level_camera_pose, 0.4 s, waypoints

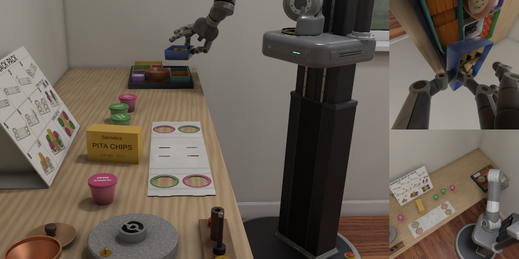R -4 381 2058, -46 74 49, -81 -58 12, 0, tips 0 -13 175, 30 95 176, 0 10 178, -30 102 174. Base. Camera 521, 1 35 94, 100 -2 0
R499595765454574549419442512000t500500500i500500500m500500500r500500500 B500500500

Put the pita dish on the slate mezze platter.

R495599781443574536420441493000t500522489m500463477
